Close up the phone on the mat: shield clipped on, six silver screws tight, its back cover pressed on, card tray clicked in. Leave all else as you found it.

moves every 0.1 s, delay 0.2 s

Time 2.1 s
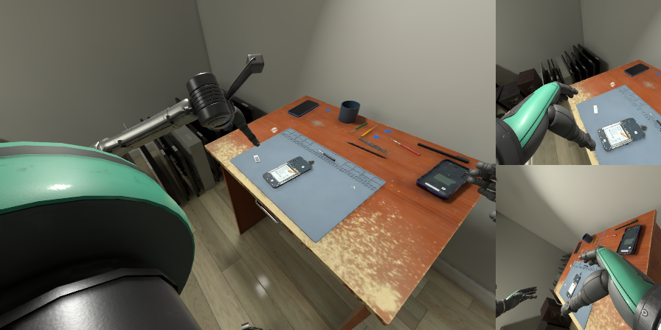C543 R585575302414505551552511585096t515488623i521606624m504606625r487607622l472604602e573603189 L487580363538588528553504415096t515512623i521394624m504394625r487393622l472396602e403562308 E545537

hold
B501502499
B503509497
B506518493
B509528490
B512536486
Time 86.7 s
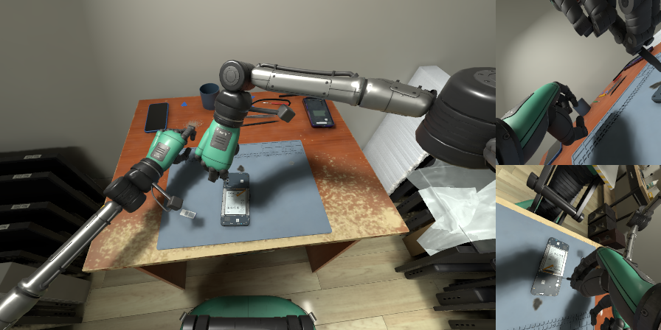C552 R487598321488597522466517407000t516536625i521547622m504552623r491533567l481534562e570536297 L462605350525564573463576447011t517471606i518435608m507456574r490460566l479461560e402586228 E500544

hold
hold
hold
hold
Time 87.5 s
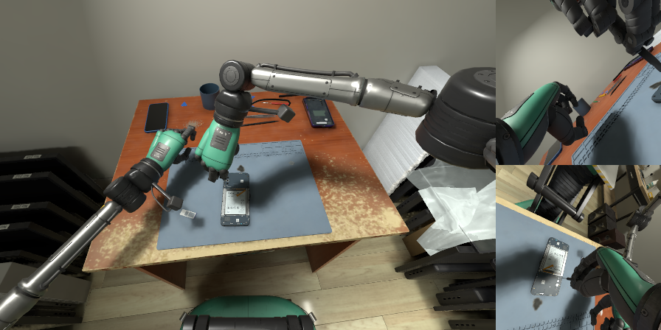C552 R487598321488597522466517407000t516536625i521547622m504552623r491533567l481534562e570536297 L462605350525564573463576447011t517471606i518435608m507456574r490460566l479461560e402586228 E500544

hold
hold
hold
hold
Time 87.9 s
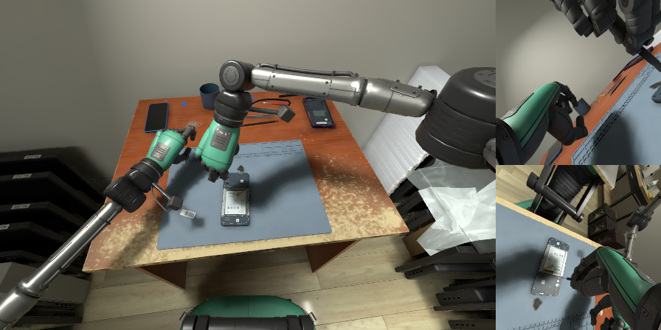C552 R487598321488597522466517407000t516536625i521547622m504552623r491533567l481534562e570536297 L462605350525564573463576447011t517471606i518435608m507456574r490460566l479461560e402586228 E500544

hold
hold
hold
hold
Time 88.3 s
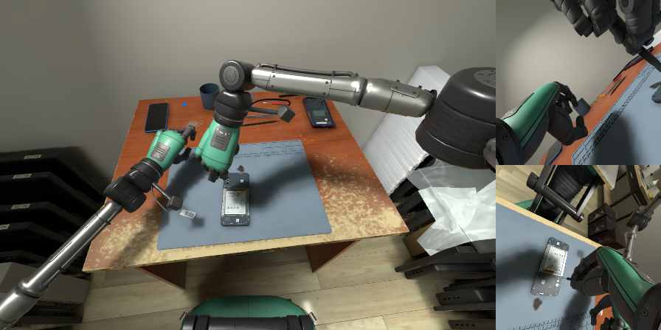C552 R487598321488597522466517407000t516536625i521547622m504552623r491533567l481534562e570536297 L462605350525564573463576447011t517471606i518435608m507456574r490460566l479461560e402586228 E500544

hold
hold
hold
hold
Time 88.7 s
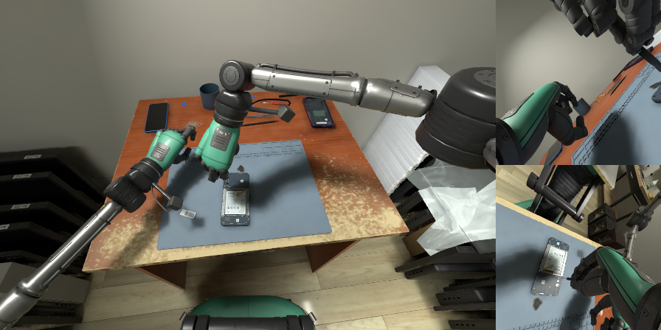C552 R487598321488597522466517407000t516536625i521547622m504552623r491533567l481534562e570536297 L462605350525564573463576447011t517471606i518435608m507456574r490460566l479461560e402586228 E500544

hold
hold
hold
hold
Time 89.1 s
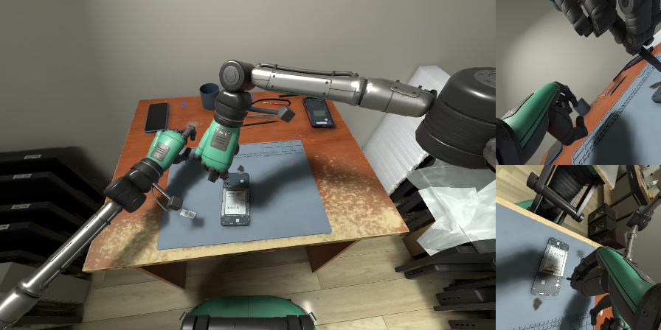C552 R487598321488597522466517407000t516536625i521547622m504552623r491533567l481534562e570536297 L462605350525564573463576447011t517471606i518435608m507456574r490460566l479461560e402586228 E500544

hold
hold
hold
hold
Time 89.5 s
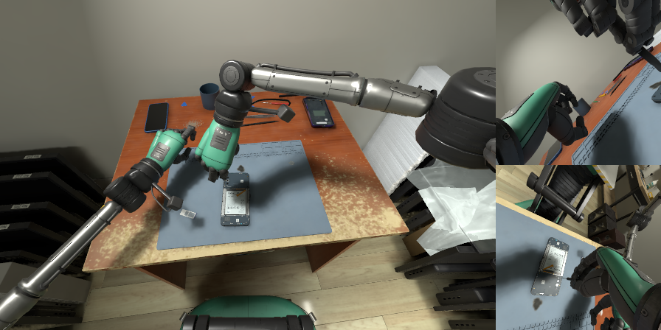C552 R487598321488597522466517407000t516536625i521547622m504552623r491533567l481534562e570536297 L462605350525564573463576447011t517471606i518435608m507456574r490460566l479461560e402586228 E500544

hold
hold
hold
hold
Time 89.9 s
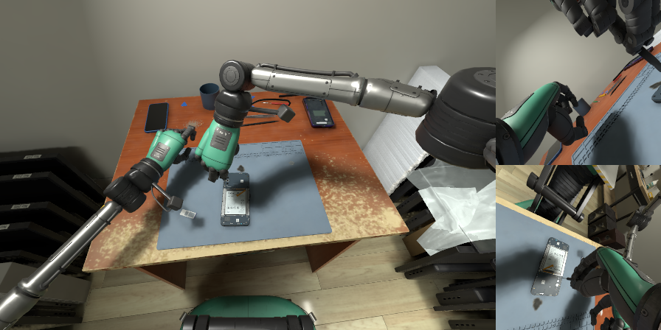C552 R487598321488597522466517407000t516536625i521547622m504552623r491533567l481534562e570536297 L462605350525564573463576447011t517471606i518435608m507456574r490460566l479461560e402586228 E500544

hold
hold
hold
hold
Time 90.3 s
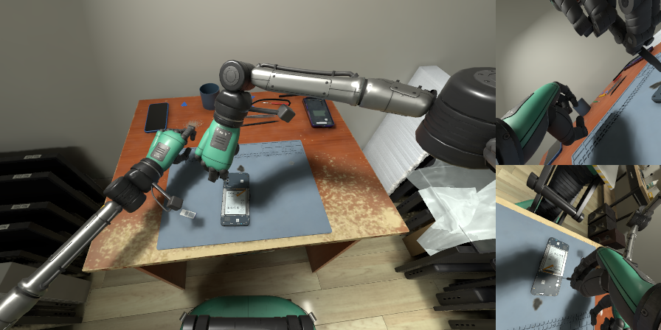C552 R487598321488597522466517407000t516536625i521547622m504552623r491533567l481534562e570536297 L462605350525564573463576447011t517471606i518435608m507456574r490460566l479461560e402586228 E500544

hold
hold
hold
hold
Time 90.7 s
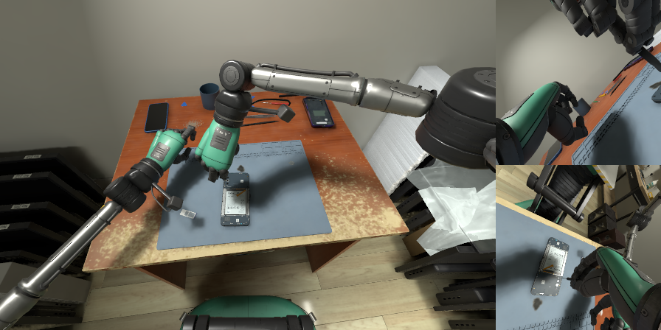C552 R487598321488597522466517407000t516536625i521547622m504552623r491533567l481534562e570536297 L462605350525564573463576447011t517471606i518435608m507456574r490460566l479461560e402586228 E500544

hold
hold
hold
hold
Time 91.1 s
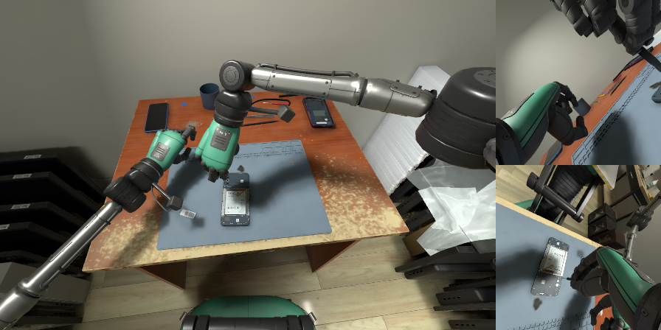C552 R487598321488597522466517407000t516536625i521547622m504552623r491533567l481534562e570536297 L462605350525564573463576447011t517471606i518435608m507456574r490460566l479461560e402586228 E500544

hold
hold
hold
hold
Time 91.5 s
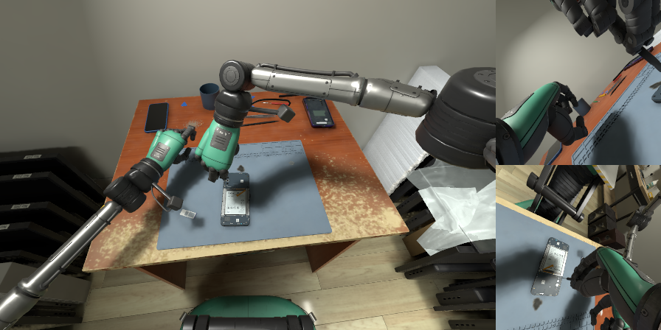C552 R487598321488597522466517407000t516536625i521547622m504552623r491533567l481534562e570536297 L462605350525564573463576447011t517471606i518435608m507456574r490460566l479461560e402586228 E500544

hold
hold
hold
hold
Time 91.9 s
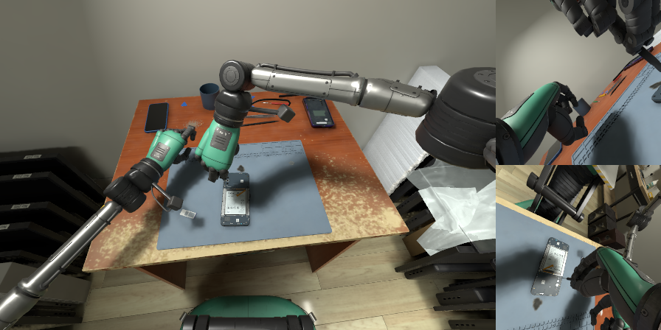C552 R487598321488597522466517407000t516536625i521547622m504552623r491533567l481534562e570536297 L462605350525564573463576447011t517471606i518435608m507456574r490460566l479461560e402586228 E500544

hold
hold
hold
hold
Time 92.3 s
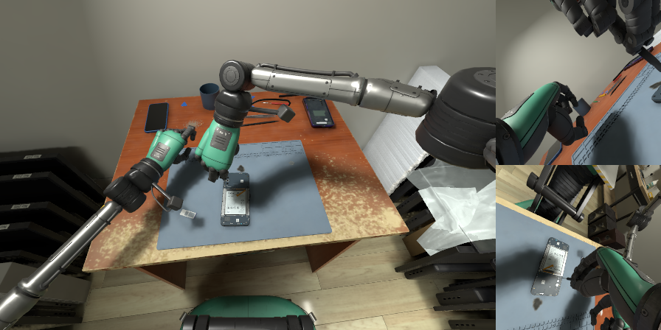C552 R487598321488597522466517407000t516536625i521547622m504552623r491533567l481534562e570536297 L462605350525564573463576447011t517471606i518435608m507456574r490460566l479461560e402586228 E500544

hold
hold
hold
hold
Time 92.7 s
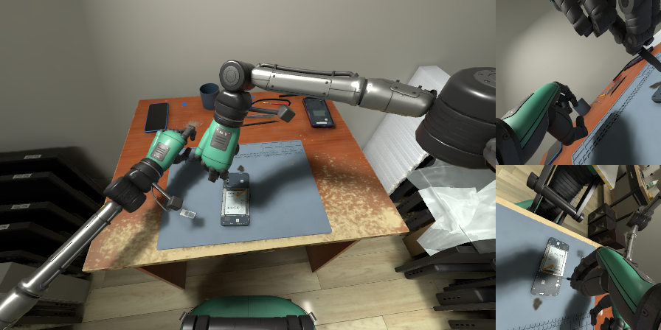C552 R487598321488597522466517407000t516536625i521547622m504552623r491533567l481534562e570536297 L462605350525564573463576447011t517471606i518435608m507456574r490460566l479461560e402586228 E500544

hold
hold
hold
hold
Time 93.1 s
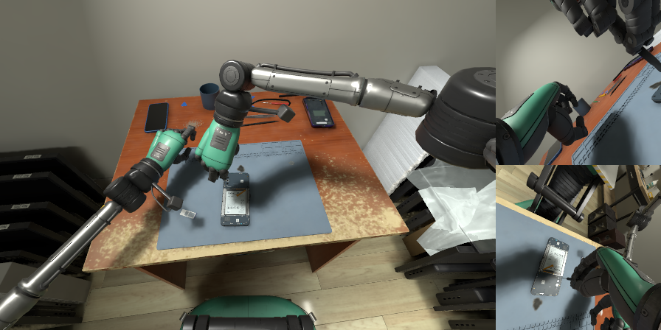C552 R487598321488597522466517407000t516536625i521547622m504552623r491533567l481534562e570536297 L462605350525564573463576447011t517471606i518435608m507456574r490460566l479461560e402586228 E500544

R500500500
hold
R500501500
hold
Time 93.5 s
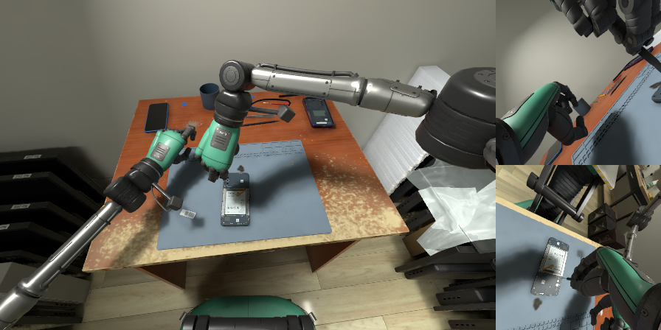C552 R487598321488597522466517407000t516536625i521547622m504552623r491533567l481534562e570536297 L462605350525564573463576447011t517471606i518435608m507456574r490460566l479461560e402586228 E500544

hold
hold
hold
hold
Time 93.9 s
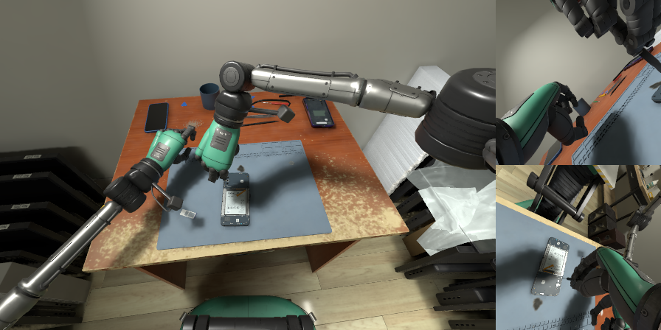C552 R487598321488597522466517407000t516536625i521547622m504552623r491533567l481534562e570536297 L462605350525564573463576447011t517471606i518435608m507456574r490460566l479461560e402586228 E500544

hold
R500500499500503500500
R499500499500505500500
R499500499500509500500
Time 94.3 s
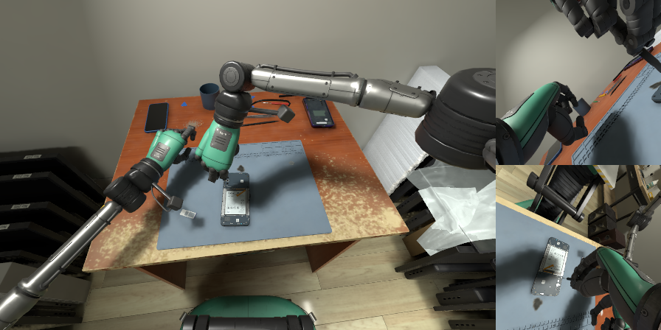C552 R487598321489597523465517408000t516536625i521547622m504552623r491533567l481534562e570536297 L462605350525564573463576447011t517471606i518435608m507456574r490460566l479461560e402586228 E500544

R500500499500511500500e506496499
R500500500500512500500
R500500500500512500500
R499500499500513500500
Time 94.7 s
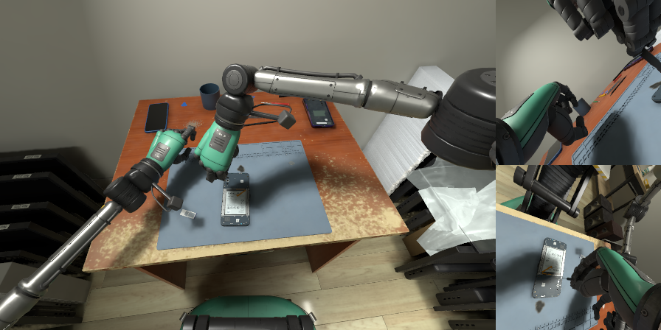C552 R487598321492597524453518414000t515536625i521547622m504552623r491533567l481534562e573535296 L462605350525564573463576447011t517471606i518435608m507456574r490460566l479461560e402586228 E500544

R499500499500513500500
R500500499500512500500
R499500499500512500500
R499500500500512500500
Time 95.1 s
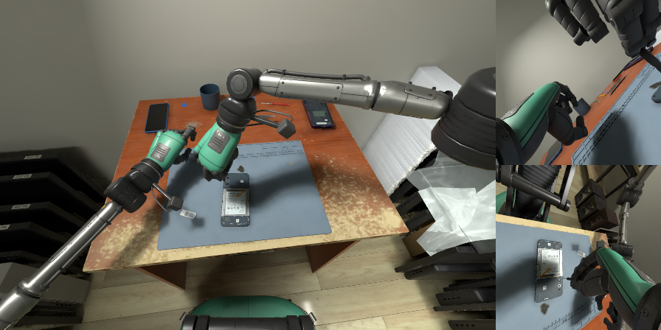C552 R487599320496597525438517423000t515536625i521547622m504552623r491533567l481534562e575535296 L462606350525564573463576447011t517471606i518435608m507456574r490460566l479461560e402586228 E500544

R499500500500512500500
R500500500500510500500
R500500499500507500500
R500500500500504500500
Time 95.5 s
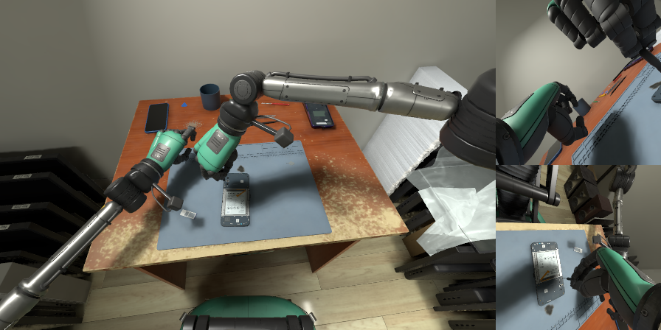C552 R487599320501597525427518434000t515536625i521547622m504551623r491533567l481534562e577535295 L462606350525564573463576447011t517471606i518435608m507456574r490460566l479461560e402586228 E500544

hold
hold
hold
hold
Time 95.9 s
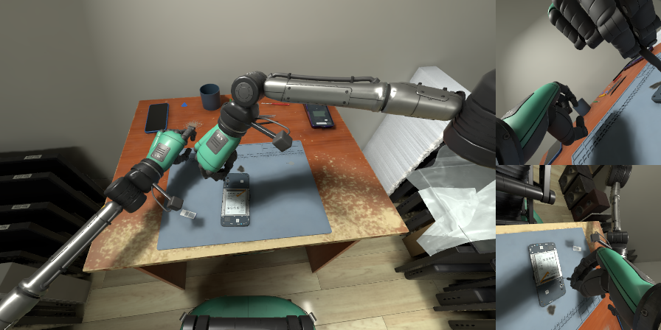C552 R487599320502597525425518437000t515536625i521547622m504551623r491533567l481534562e578535295 L462606350525564573463576447011t517471606i518435608m507456574r490460566l479461560e402586228 E500544

hold
hold
hold
hold
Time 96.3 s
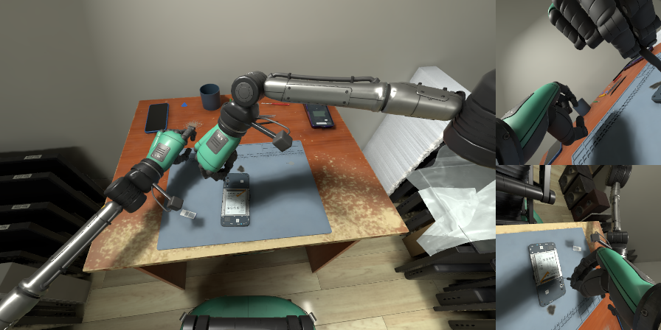C552 R487599320502597525425518437000t515536625i521547622m504551623r491533567l481534562e578535295 L462606350525564573463576447011t517471606i518435608m507456574r490460566l479461560e402586228 E500544

hold
hold
hold
hold
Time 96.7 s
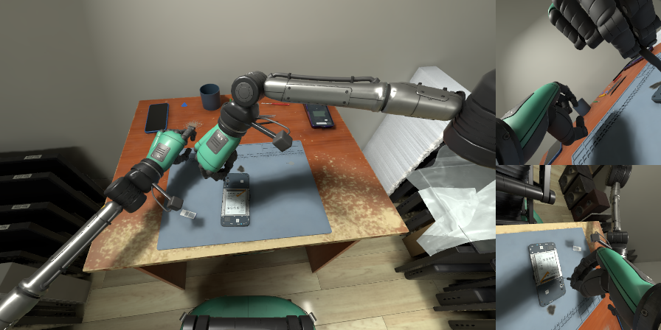C552 R487599320502597525425518437000t515536625i521547622m504551623r491533567l481534562e578535295 L462606350525564573463576447011t517471606i518435608m507456574r490460566l479461560e402586228 E500544

hold
hold
R500499500500501500500
R500499500500502500500e501495500
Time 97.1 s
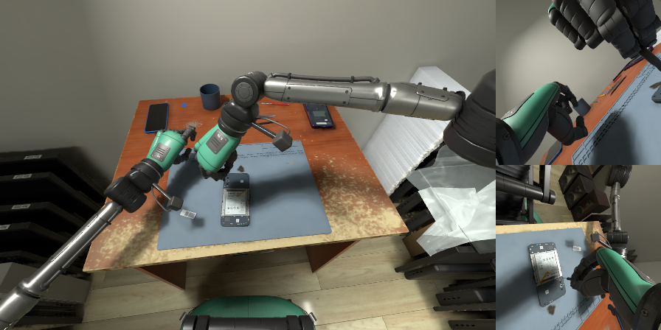C552 R487599320502597525425518437000t515536625i521547622m504551623r491533567l481534562e578535295 L462606350525564573463576447011t517471606i518435608m507456574r490460566l479461560e402586228 E500544

R499499500500505500500
R499499500500507500500
R499499499500508500500
R499499500500509501500
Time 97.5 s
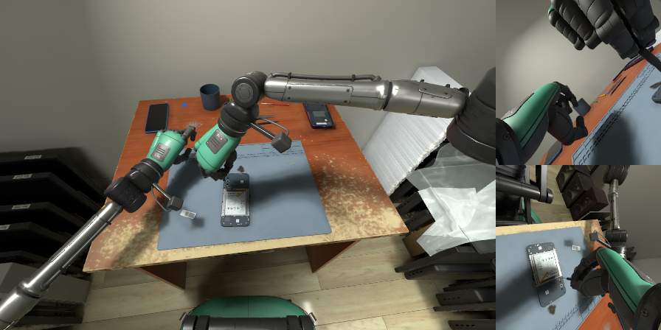C552 R487599320503597525421518441000t515536625i521547622m504552623r491533567l481534562e578533295 L462606350525564573463576447011t517471606i518435608m507456574r490460566l479461560e402586228 E500544

R499500500500511500500
R499500500500512500500
R499500500500512500500
R499500500500512500500
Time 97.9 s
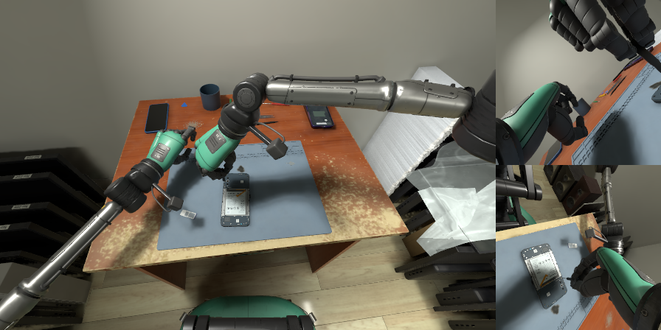C552 R486598320507597524413518453000t515536625i521547622m504552623r491533567l481534562e579532295 L462606350525564573463576447011t517471606i518435608m507456574r490460566l479461560e402586228 E500544

R499500499500512500500
R499500500501512500500
R500500500501512500500e502492500
R500500500500511500500
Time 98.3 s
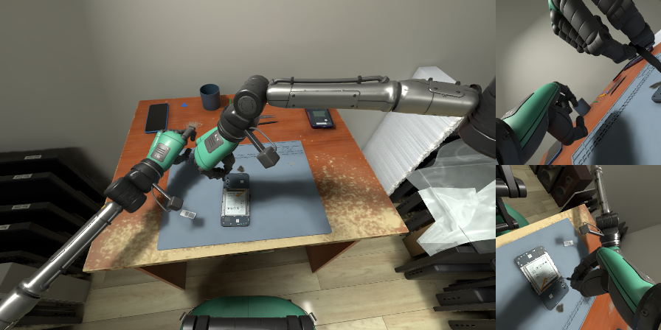C552 R486599320511597523407518469000t515536625i521547622m504552623r491533567l481534562e580531294 L462606350525564573463576447011t517471606i518435608m507456574r490460566l479461560e402586228 E500544

R500499500500509500500
R499499500500507500500
hold
R500500500500502500500
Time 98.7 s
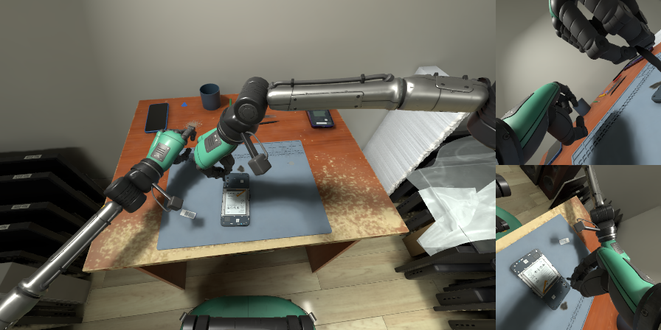C552 R486598320514597522403518482000t515536625i521547622m504552623r491533567l481534562e581529294 L462605350525564573463576447011t517471606i518435608m507456574r490460566l479461560e402586228 E500544

R500500500
hold
hold
R500500500500502500500
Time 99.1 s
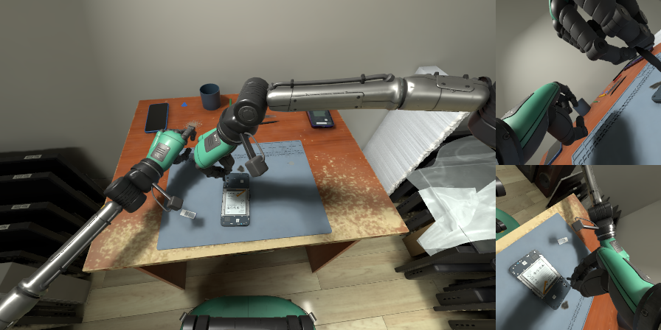C552 R486598320514597521403518483000t515536625i521547622m504552623r491533567l481534562e580529294 L462605350525564573463576447011t517471606i518435608m507456574r490460566l479461560e402586228 E500544

R500500500500505500500
R500500500500508500500
R499500500500511500500
R499500500500512500500
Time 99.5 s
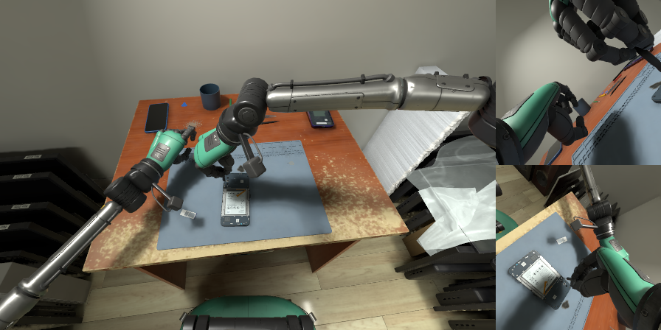C552 R486598320516597520402518491000t515536625i521547622m504552623r491533567l481534562e580528294 L462605350525564573463576447011t517471606i518435608m507456574r490460566l479461560e402586228 E500544

R499500500500513500500
R500500501500513500500e498494501
R499499501500512500500
R499499501500512500500
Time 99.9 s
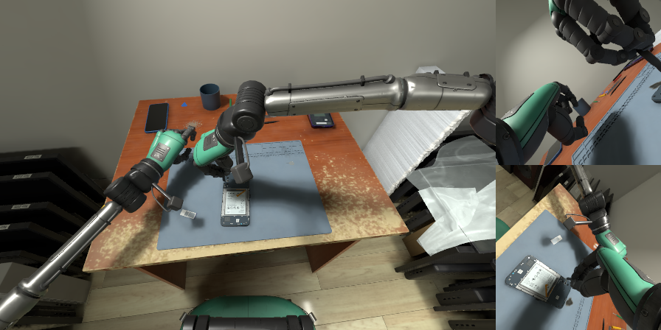C552 R486599320519597517402518507000t515536625i521547622m504552623r491533567l481534562e580527295 L462605350525564573463576447011t517471606i518435608m507456574r490460566l479461560e402586228 E500544

R499500500500512500500
R500500500500513500500
R500500500500512500500
R499500500500510500500
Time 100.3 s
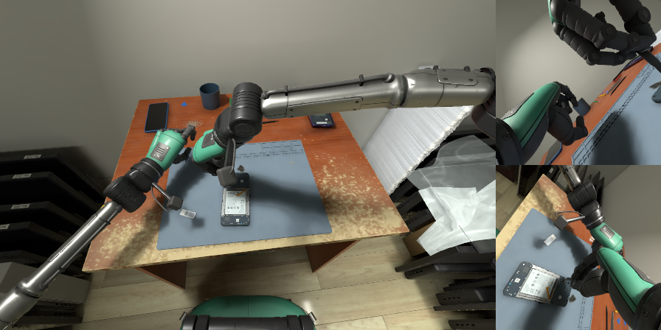C553 R486598320521597514404518523000t515536625i521547622m504552623r491533567l481534562e579525295 L462605350525564573463576447011t517471606i518435608m507456574r490460566l479461560e402586228 E500544

R499500500500507500500
hold
hold
hold
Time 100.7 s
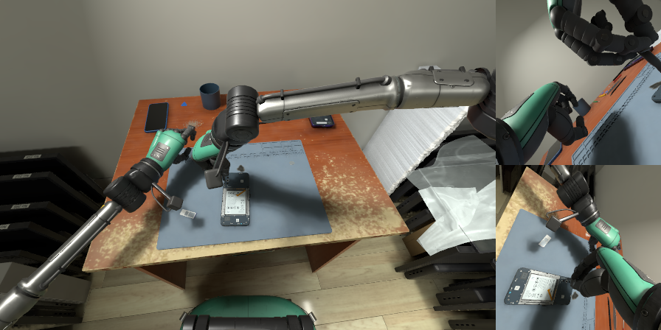C552 R485598320522597511407517533000t515536625i521547622m504552623r491533567l481534562e578526295 L462605350525564573463576447011t517471606i518435608m507456574r490460566l479461560e402586228 E500544

R501500500500503500500
R500500500500506500500
R500500500500509500500
R500500501500511500500
R500500501500512500500
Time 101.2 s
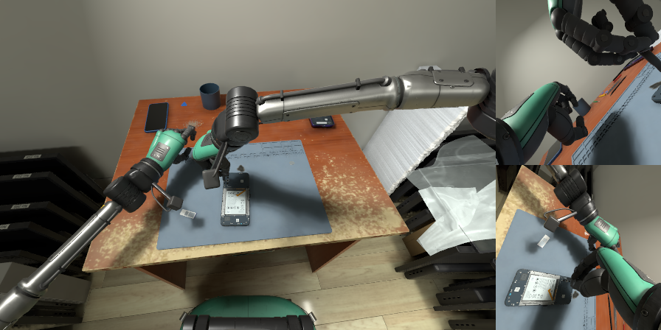C552 R485598320523597510410517540000t515536625i521547622m504552623r491533567l481534562e577526295 L462605350525564573463576447011t517471606i518435608m507456574r490460566l479461560e402586228 E500544

R499500500500512500500
R499500500500512500500e492497502
R499500501500512500500
R500499501500513500500
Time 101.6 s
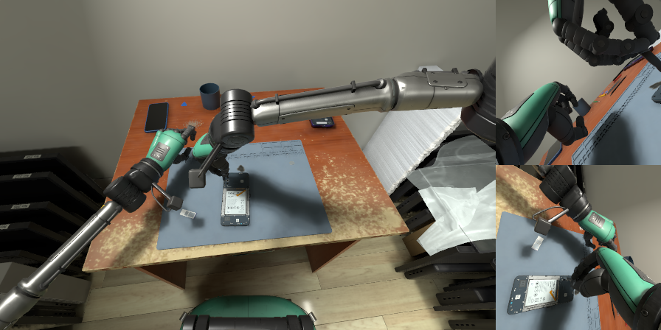C552 R485598321524597506417517553000t515536625i521547622m504552623r491533567l481534562e576526296 L462605350525564573463576447011t517471606i518435608m507456574r490460566l479461560e402586228 E500544

R500499501500513500500
R500500501500512500500
R500500501500512500500
R500500500501510500500
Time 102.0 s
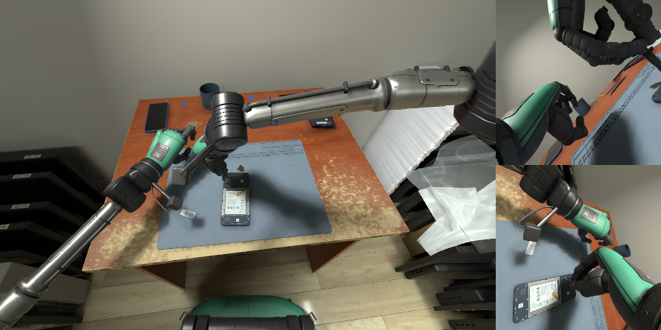C552 R485598321525597502427517567000t515536625i521547622m504552623r491533567l481534562e573526297 L462605350525564573463576447011t517471606i518435608m507456574r490460566l479461560e402586228 E500544

R500500500501507500500
R500500500500504499500
hold
R500500500500500500500
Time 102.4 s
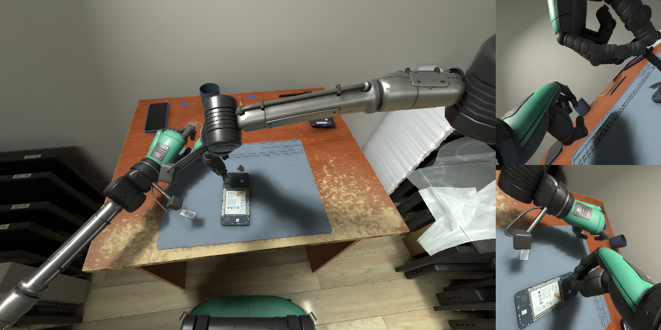C553 R485598321525597499436517575000t515536625i521547622m504552623r491533567l481534562e572526297 L462605350525564573463576447011t517471606i518435608m507456574r490460566l479461560e402586228 E500544

hold
hold
hold
R500500500500503500500
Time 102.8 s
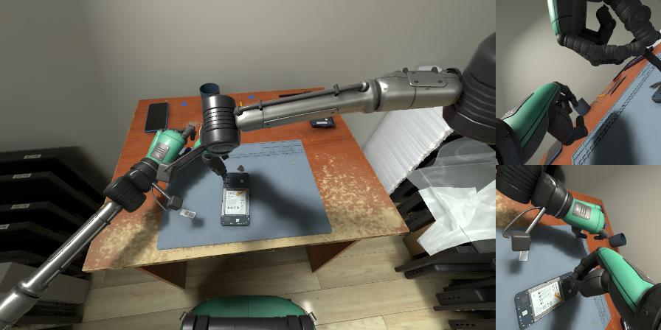C553 R485598321525597499437517576000t515536625i521547622m504552623r491533567l481534562e572526297 L462605350525564573463576447011t517471606i518435608m507456574r490460566l479461560e402586228 E500544

R500500501500505500500
R500500501500508500500
R500499501500511500500
R500499501500513500500
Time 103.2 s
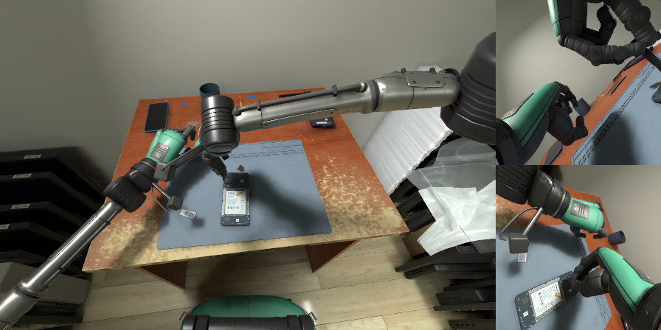C552 R485598321525597498442517579000t515536625i521547622m504552623r491533567l481534562e571526297 L462605350525564573463576447011t517471606i518435608m507456574r490460566l479461560e402586228 E500544

R499500501500513500500
R500500501500512500500e492498501
R500500500500512500500
R500499500500512500500
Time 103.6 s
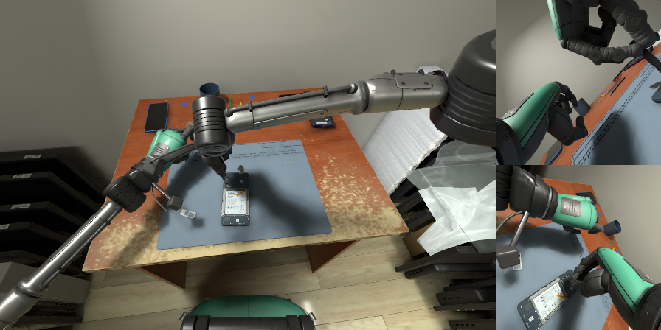C553 R485598322524597493457517588000t515536625i521547622m504552623r491533567l481534562e568527298 L462605350525564573463576447011t517471606i518435608m507456574r490460566l479461560e402586228 E500544

R500500500500512500500
R500500501500512500500
R500500501500512500500
R500500501500510500500
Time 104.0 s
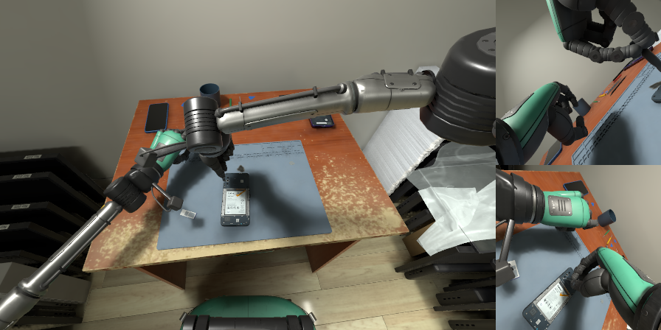C552 R485598322522597489472517595000t515536625i521547622m504552623r491533567l481534562e565527298 L462605350525564573463576447011t517471606i518435608m507456574r490460566l479461560e402586228 E500544

R501500500500508500500
hold
hold
hold
